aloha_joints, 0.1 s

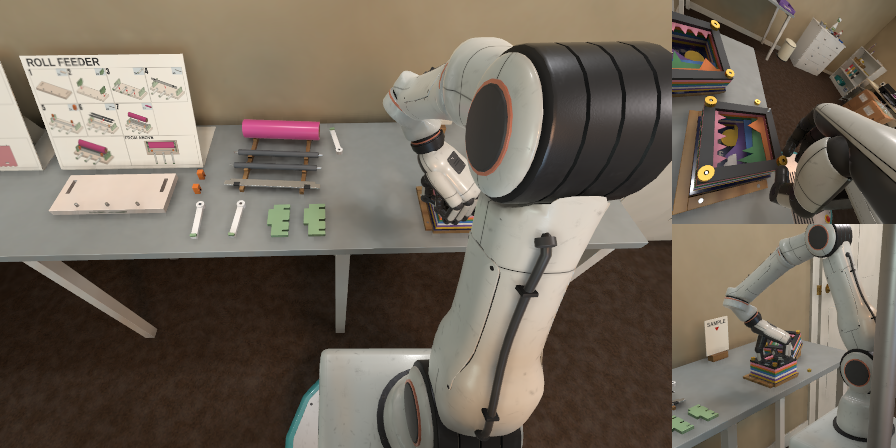R joints -2 16 110 -57 95 111, 490 -103 861, 0 1 -100, -59 -81 -1, 6, tips 24 47 155, 25 87 156, 9 62 105, -14 57 94, -31 56 85. Torso joints 417. Base. Head 0 54. Camera 14 157 1473, 58 0 -81, 0 -100 0
[-0.032, 0.281, 1.926, -1.000, 1.660, 1.938, 0.05, 0.024, 0.047, 0.155, 0.025, 0.087, 0.156, 0.009, 0.062, 0.105, -0.014, 0.057, 0.094, -0.031, 0.056, 0.085, 0.417, 0.000, 0.000, 0.000, -0.001, 0.949]

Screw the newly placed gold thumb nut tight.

[-0.070, 0.124, 2.131, -1.086, 1.355, 1.781, 0.04, 0.024, 0.047, 0.155, 0.025, 0.086, 0.156, 0.009, 0.062, 0.105, -0.014, 0.057, 0.093, -0.030, 0.056, 0.085, 0.417, 0.000, 0.000, 0.000, -0.001, 0.948]
